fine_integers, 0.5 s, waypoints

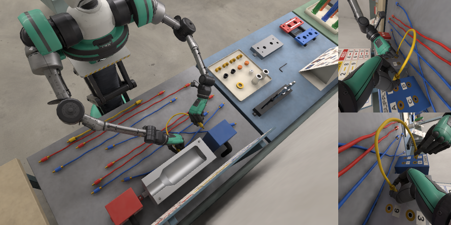R 603 69 53, 62 1 -79, -1 100 0, 2, tips 16 36 124, 17 62 125, 7 44 63, -10 43 56, -22 42 51. L 560 229 120, 67 0 -74, 0 100 0, 5, tips 16 -32 124, 16 -59 125, 7 -45 63, -10 -43 56, -22 -42 51. Base. Camera 752 -238 1068, -31 35 -89, 60 79 10
60333,6919,5338,-145,24771,59,201,1610,3614,12359,1707,6180,12493,690,4450,6304,-1002,4345,5596,-2180,4154,5114,56016,22926,12006,54,24098,12,480,1554,-3203,12414,1570,-5902,12520,686,-4465,6269,-996,-4280,5556,-2204,-4219,5066,0,0,0

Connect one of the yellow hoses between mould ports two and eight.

61794,6319,5391,-67,24702,-1,0,2016,6889,10667,2161,2900,10767,687,4458,6307,-1012,4355,5574,-2203,4148,5150,56147,22901,11853,50,24096,5,0,1755,-4924,11881,1886,-4238,11856,683,-4468,6263,-1006,-4301,5526,-2169,-4219,5067,14,-3,-2
